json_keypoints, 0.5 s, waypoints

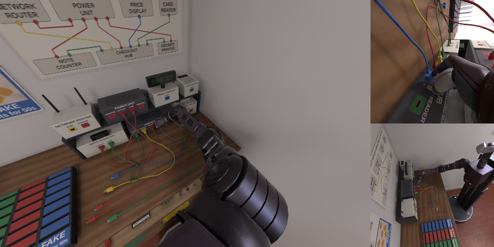R 580 -407 47, 66 -21 -72, 26 96 -5, 6, tips 18 28 103, 13 54 106, 6 38 53, -9 36 47, -18 35 43. Base. Head -52 45. Camera 100 -66 622, 44 -56 -71, -79 -61 0
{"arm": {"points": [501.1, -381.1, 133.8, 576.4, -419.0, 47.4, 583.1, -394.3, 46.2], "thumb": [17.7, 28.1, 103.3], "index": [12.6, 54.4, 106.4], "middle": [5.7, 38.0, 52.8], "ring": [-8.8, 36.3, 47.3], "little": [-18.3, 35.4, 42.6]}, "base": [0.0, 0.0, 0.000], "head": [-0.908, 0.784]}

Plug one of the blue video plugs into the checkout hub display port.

{"arm": {"points": [508.3, -389.7, 133.4, 584.4, -425.3, 47.1, 589.7, -406.1, 46.1], "thumb": [17.8, 56.0, 89.5], "index": [20.5, 17.5, 86.4], "ring": [-8.8, 36.3, 46.3], "little": [-17.7, 34.7, 43.5]}, "base": [0.0, -0.2, 0.001], "head": [-0.906, 0.784]}
